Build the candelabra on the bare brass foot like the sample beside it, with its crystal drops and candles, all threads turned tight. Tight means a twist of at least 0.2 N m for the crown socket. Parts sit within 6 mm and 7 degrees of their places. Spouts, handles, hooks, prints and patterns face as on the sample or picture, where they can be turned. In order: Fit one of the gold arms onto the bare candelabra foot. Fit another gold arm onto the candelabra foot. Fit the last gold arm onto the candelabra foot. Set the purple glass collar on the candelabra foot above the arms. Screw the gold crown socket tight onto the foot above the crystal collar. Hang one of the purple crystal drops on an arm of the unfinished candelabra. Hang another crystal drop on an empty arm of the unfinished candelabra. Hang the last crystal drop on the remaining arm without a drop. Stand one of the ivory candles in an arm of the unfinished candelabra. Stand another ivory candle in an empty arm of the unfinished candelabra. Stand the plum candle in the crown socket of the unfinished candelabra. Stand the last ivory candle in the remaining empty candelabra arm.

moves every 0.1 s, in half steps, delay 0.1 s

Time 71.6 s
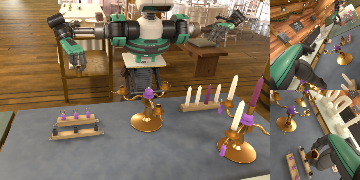C529 R444602480500600500582500443023t515526624i524564626m506565626r490543556l478542551e403583567 L610581533463586466563550559096t515512623i521394624m504394625r487393622l472396602e650589636

R634500506501458498500
R632500505501458498500
R632502505501460498500e538472427 Le502500501
R632504505501460498500e545472424
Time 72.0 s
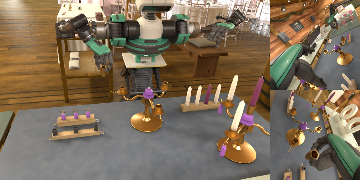C529 R473601481499600500596501471023t515526624i524564626m506565626r490543556l478542551e409580553 L610581533463586466563550559096t515512623i521394624m504394625r487393622l472396602e650589636

R631504504498460499500e556472421
R631512504500458500500e568480419
R631514504501458498500e575482423
R623518505501462498500e578490431
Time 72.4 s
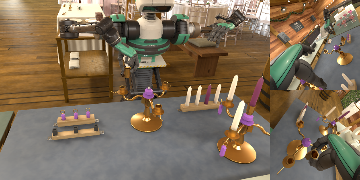C529 R501603482499600500600501501023t515526624i524564626m506565626r490543556l478542551e421574536 L610581533463586466563550559096t515512623i521394624m504394625r487393622l472396602e651590636

R607518505498468499500e577496440
R576524504498478499500e557504459
R536534502499488497500e527508481
R509530500
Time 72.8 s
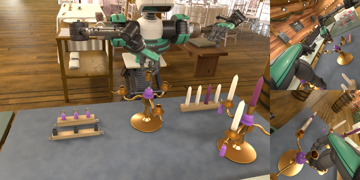C529 R522607483499600500597501524023t515526624i524565626m506565626r490543556l478542551e436573523 L610582533463586466563550559096t515512623i521394624m504394625r487393622l472396602e651590636

hold
R497502501
hold
hold
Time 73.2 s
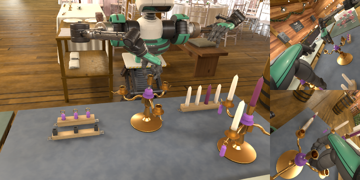C529 R525611483500600500596500527023t515526624i524565626m506565626r490543556l478542551e437574523 L610581533463586466563550559096t515512623i521394624m504394625r487393622l472396602e651590636

R497502501
R496506500499500497500
R495508502
R496506503499500497500
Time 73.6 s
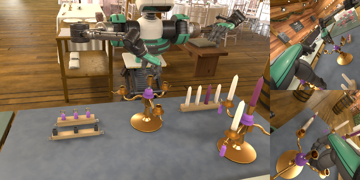C529 R525612483500600500596500527023t515526624i524565626m506565626r490543556l478542551e436574523 L610581533463586466563551559096t515512623i521394624m504394625r487393622l472396602e651590636

R499504502
R500506500
R500508500
R500510500
